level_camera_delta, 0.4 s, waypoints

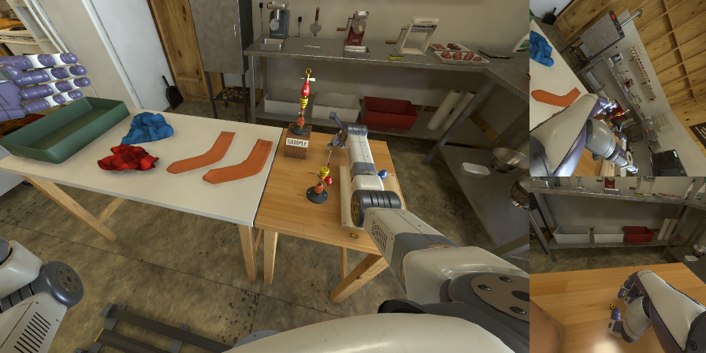R 307 564 740, -38 86 33, 67 1 74, 11, tips 17 28 106, 18 65 107, 7 44 74, -10 40 66, -21 39 60. L -293 87 283, 97 -7 23, 22 -20 -96, 96, tips 15 12 123, 21 -106 124, 4 -106 125, -13 -107 122, -28 -104 102. Camera 1387, 0 73 69, 100 0 0

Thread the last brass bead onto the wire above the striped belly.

R493526507501500498500t500500500i500499500m500500500r500500501l500500499 L500500500
